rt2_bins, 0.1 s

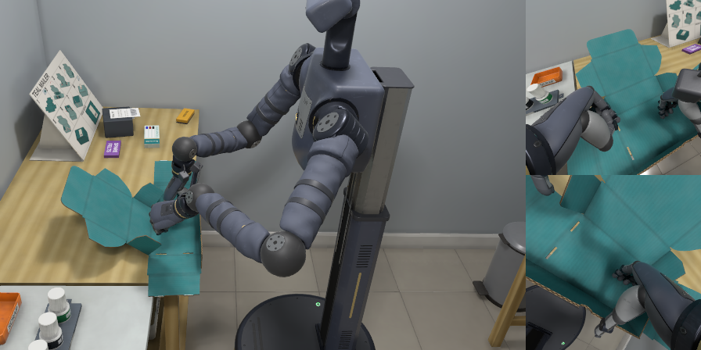R 435 -46 842, -51 -1 -86, 86 3 -51, 96, tips 14 -16 122, 21 97 126, 4 97 125, -13 95 122, -28 96 107. L 487 112 925, -6 -47 -88, -100 8 3, 0, tips 21 -44 81, 18 -46 124, 6 -43 74, -10 -40 66, -23 -39 60. Base. Camera 396 1326 1880, -11 -83 -54, -99 9 7

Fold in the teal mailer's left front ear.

0 128 128 128 128 128 128 35 128 128 128 128 128 128 128 128 128 128 128 128 128 128 128 115 135 129 130 115 121 255 128 128 128 128 128 128 128 128 128 128 128 128 128 128 128 128 128 128
